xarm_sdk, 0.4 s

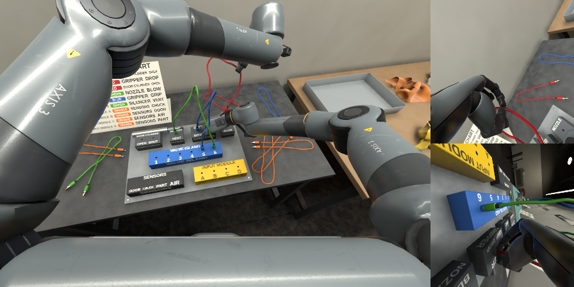R 616 27 81, 56 34 -76, -46 89 6, 5, tips 14 36 123, 24 55 123, 6 60 124, -15 77 121. L 684 -81 344, 2 35 -94, -100 5 -1, 0, tips 17 -36 108, 24 -52 109, 6 -45 64, -14 -43 56. Base. Head 0 57. Camera 115 -1 715, 54 0 -84, 0 -100 0
right.set_servo_cartesian([615.5, 27.2, 80.9, 175.7, 40.4, -155.4])
right.set_gripper_position(47)
right.move_thumb(13.6, 35.7, 123.3)
right.move_index(24.3, 54.9, 122.7)
right.move_middle(5.6, 60.0, 123.8)
right.move_ring(-15.3, 77.3, 120.8)
left.set_servo_cartesian([683.6, -81.0, 343.5, -179.6, 20.3, -92.6])
left.set_gripper_position(0)
left.move_thumb(17.1, -36.0, 108.2)
left.move_index(24.3, -51.7, 109.4)
left.move_middle(5.6, -44.9, 63.6)
left.move_ring(-13.5, -42.5, 56.2)
base.move(0.0, 0.0, 0.0)
head.move(0.0, 57.3)

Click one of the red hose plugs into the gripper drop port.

right.set_servo_cartesian([616.8, 22.1, 64.4, 172.6, 42.0, -156.9])
right.set_gripper_position(0)
right.move_thumb(21.3, 59.5, 114.5)
right.move_index(23.3, 43.0, 117.4)
right.move_middle(5.6, 47.0, 117.9)
left.set_servo_cartesian([687.5, -80.7, 341.3, -179.8, 20.2, -92.6])
left.move_thumb(18.6, -43.4, 104.9)
left.move_index(23.4, -44.6, 104.9)
left.move_middle(5.6, -45.0, 63.6)
left.move_ring(-13.4, -42.6, 56.1)
